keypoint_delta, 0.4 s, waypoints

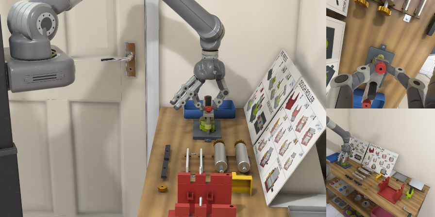R 163 623 1871, 0 100 0, -98 0 -21, 25, tips 0 -25 176, 30 125 157, 0 23 179, -30 124 157. Base. Camera 1551, 0 32 95, 100 0 0

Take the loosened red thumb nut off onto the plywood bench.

R500500499477499507523499494t500515494i500490508m500476490r500490508 B501500500
